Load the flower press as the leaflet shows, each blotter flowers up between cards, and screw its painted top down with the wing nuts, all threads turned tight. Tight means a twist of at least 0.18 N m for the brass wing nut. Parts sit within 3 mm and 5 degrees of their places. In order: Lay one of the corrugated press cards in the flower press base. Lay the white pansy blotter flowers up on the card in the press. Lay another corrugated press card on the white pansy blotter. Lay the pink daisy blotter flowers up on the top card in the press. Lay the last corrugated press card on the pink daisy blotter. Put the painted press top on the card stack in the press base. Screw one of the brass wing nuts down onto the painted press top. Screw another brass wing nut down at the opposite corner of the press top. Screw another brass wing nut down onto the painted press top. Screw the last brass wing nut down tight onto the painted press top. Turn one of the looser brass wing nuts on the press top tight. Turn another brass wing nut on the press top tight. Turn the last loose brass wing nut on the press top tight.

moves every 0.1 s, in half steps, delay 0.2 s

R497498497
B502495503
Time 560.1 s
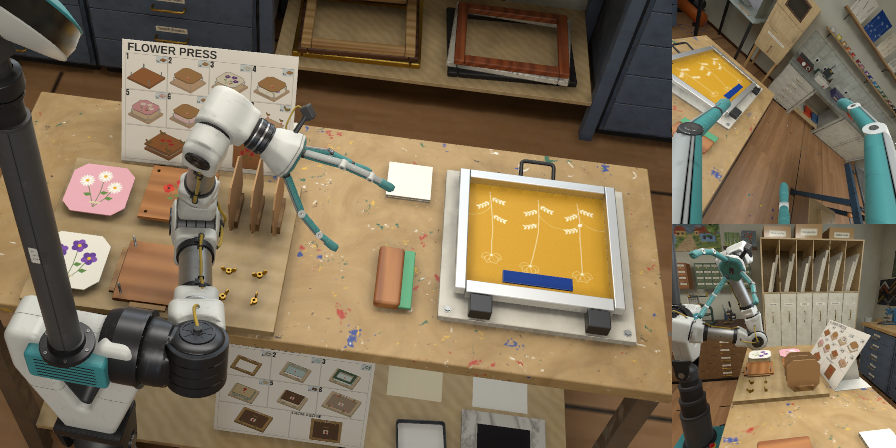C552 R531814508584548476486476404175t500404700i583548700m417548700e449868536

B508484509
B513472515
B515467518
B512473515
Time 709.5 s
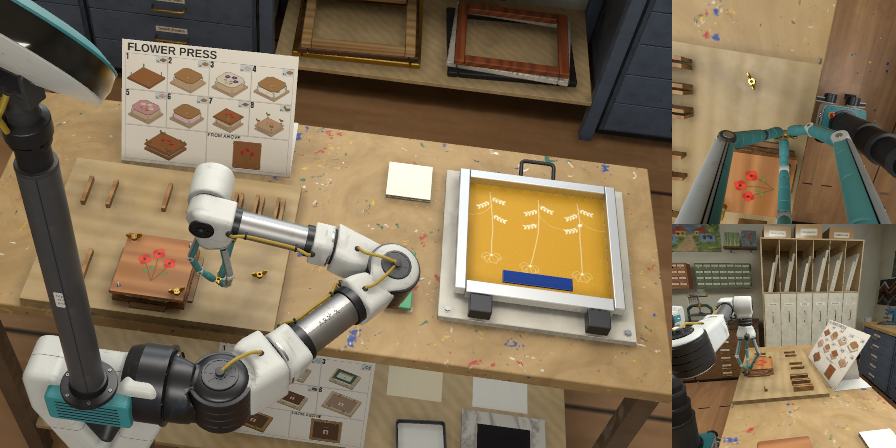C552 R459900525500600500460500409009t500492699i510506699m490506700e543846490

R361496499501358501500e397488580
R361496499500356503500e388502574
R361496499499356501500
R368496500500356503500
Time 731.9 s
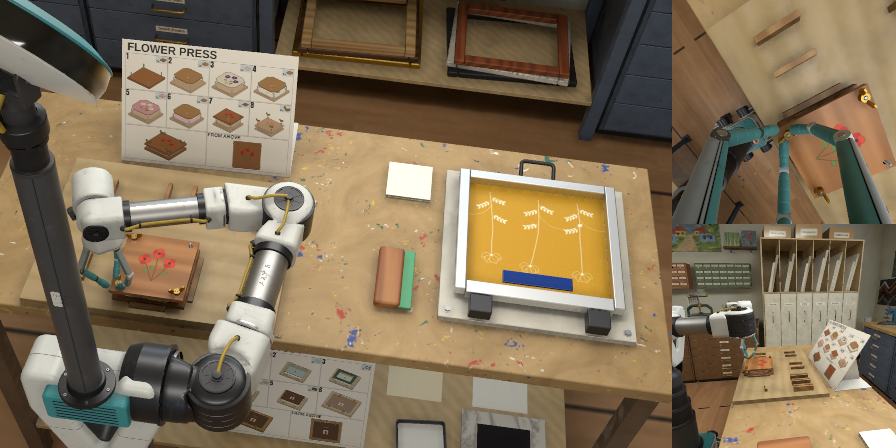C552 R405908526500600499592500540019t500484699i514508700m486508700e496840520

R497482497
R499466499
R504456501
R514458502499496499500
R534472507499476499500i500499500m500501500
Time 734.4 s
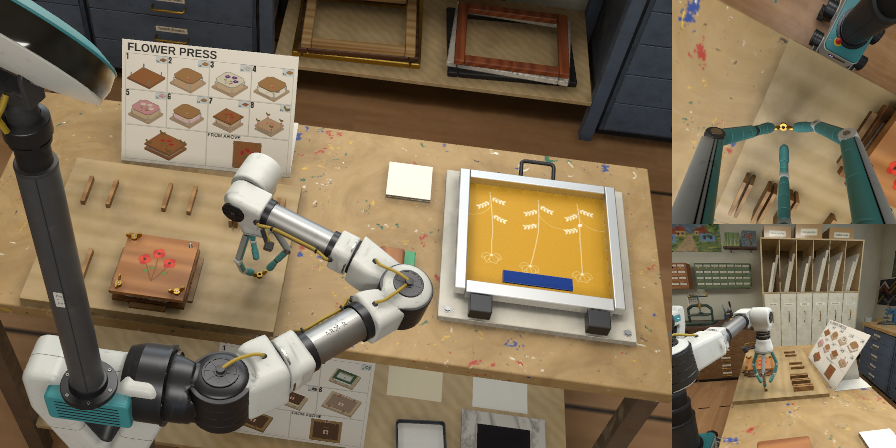C552 R482911542500600500402500521033t500477699i520511700m480512699e550850481

hold
hold
hold
R497496497
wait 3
R497498497500502500500
R497500497
R497518500
R497538500
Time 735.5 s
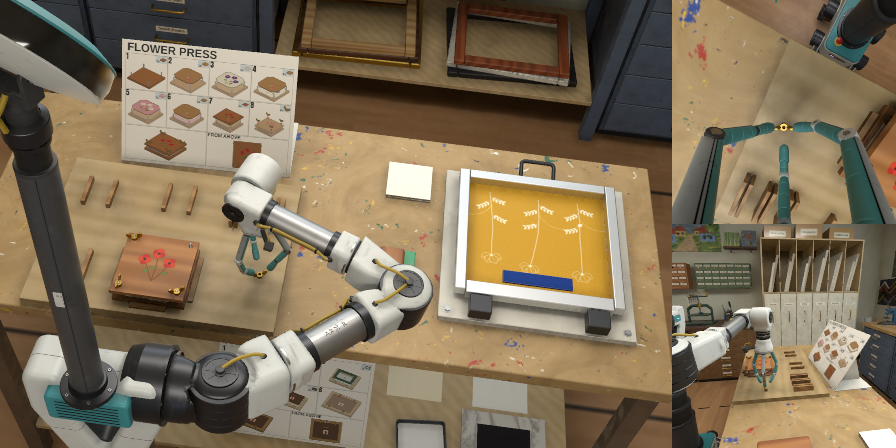C552 R482911541500600500402500522033t500477699i520511700m480512699e550850481

R497548500
R497544500t500502500i497498500m502499500
R497528497t500504500i495497500m504498500
Rt500504500m504498500
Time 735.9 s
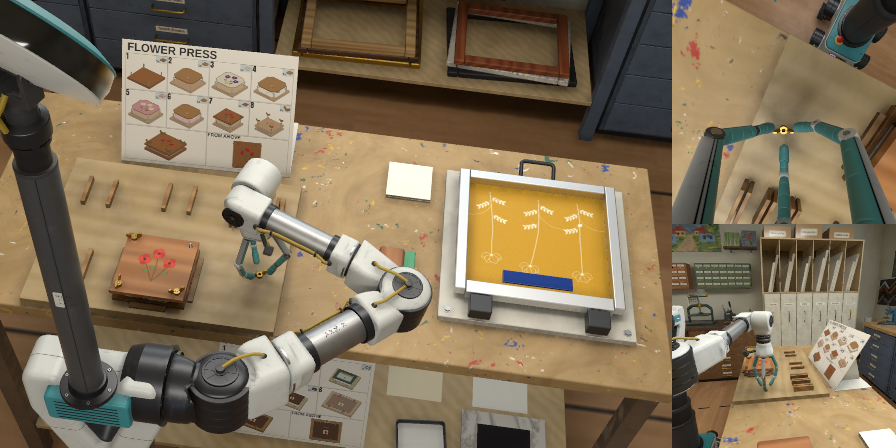C552 R482917542500600500403500522033t500477699i519511700m480512699e550854481

Rt500504500i495497500m504498500
Rt500504500i495497500m504498500
Rt500504500i495497500m504498500
Rt500504500i495497500m504498500
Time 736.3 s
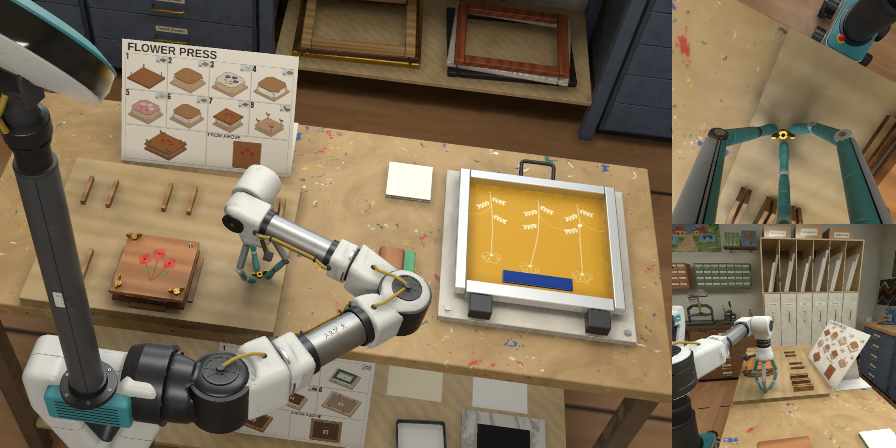C552 R482919541500600500403500522022t500482699i514508700m485509699e550854480

Rt500504500i495497500m504498500
Rt500504500i495497500m504497500
Rt500501500i498499500m500499500
Rt500504498i493497497m506496497
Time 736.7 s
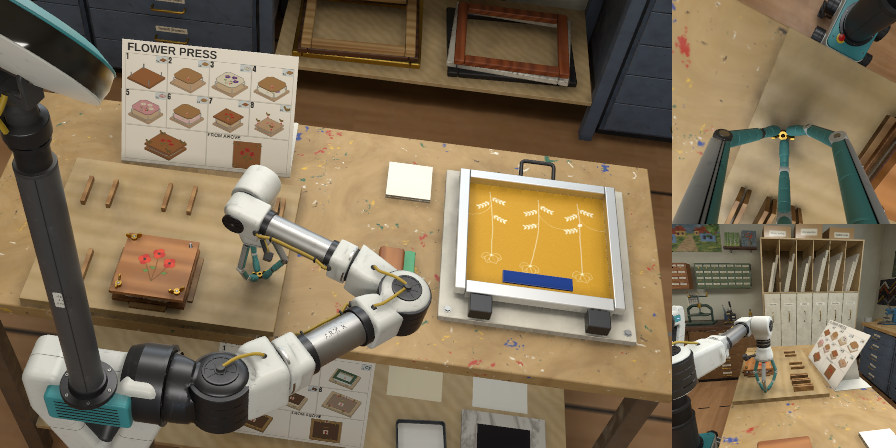C552 R482919541500600500403500522012t500487699i509505700m489507700e550854480

Rt500507498i490495496m509494496
Ri491495496
Rt500506498i492495497m509495497
hold
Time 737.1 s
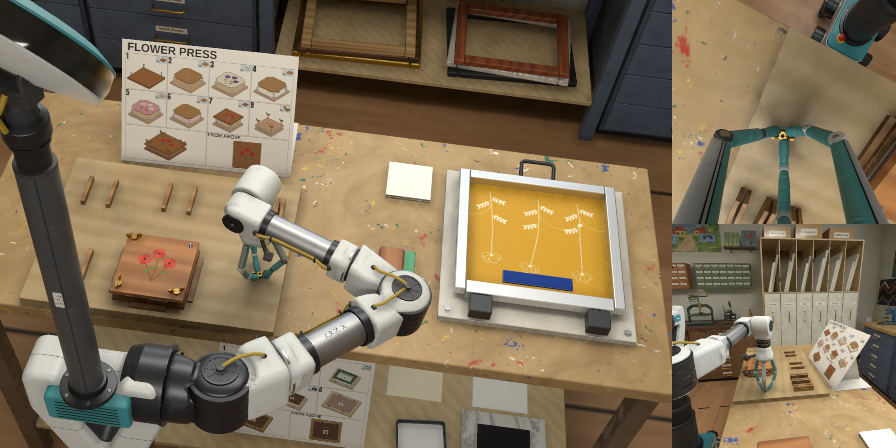C552 R482920541500600500403500522009t500488699i507504699m489506699e550854480

hold
R499474499
R497446500
R490412502
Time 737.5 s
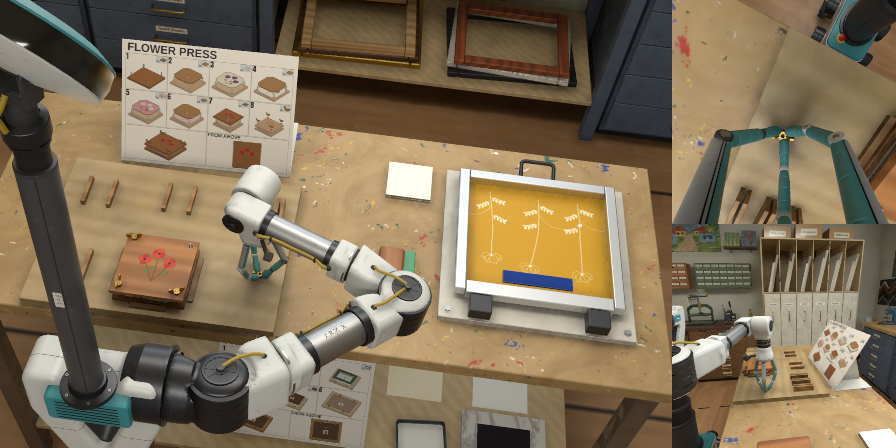C552 R482919541500600500403500522009t500488699i507504699m490506699e550854480

R479396505500496500500e490452520
R462414509500478500500
R450442514500452500500
R441466515499416499500
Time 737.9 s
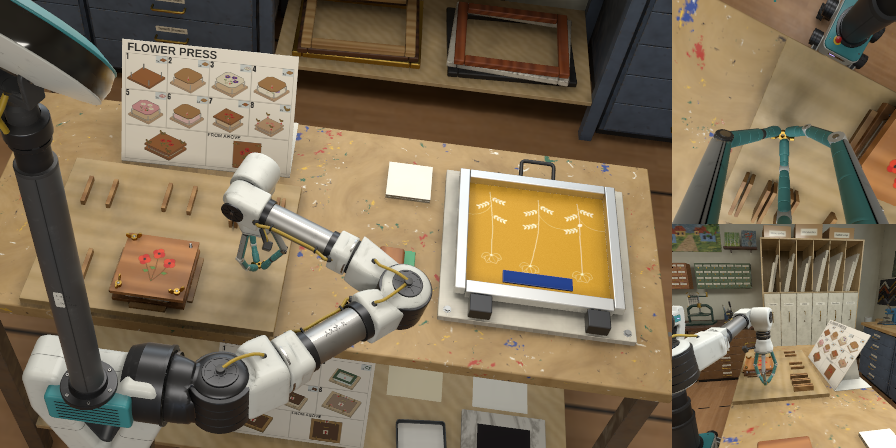C552 R480906542500600500402500521009t500488699i507504699m490506699e548848484

R437476516499386499500
R434484517500366500500
R433490518500358500500e461500543
R432494519500356500500e460484542
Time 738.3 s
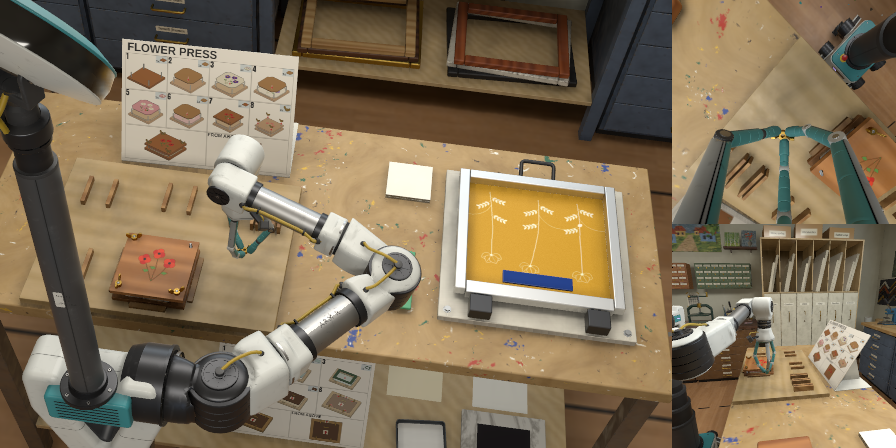C552 R473901545500600500401500483009t500488699i507504699m490506699e543846490

R432496519500356500500e460472539
R433494518500356500500e458478538
R439496515500356500500e462492533
R441498515501354501500e459504533
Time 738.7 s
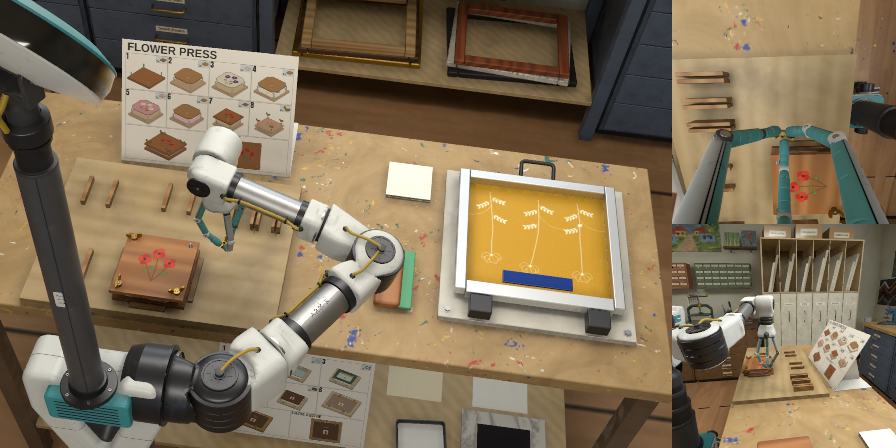C552 R462900548500600500445500417009t500488699i507504699m490506699e536844498

R443498516501354501500e458508532
R448496513501354501500e462508528
R457496510501360501500i493494497m508495497e470506522
R464498508501378501500
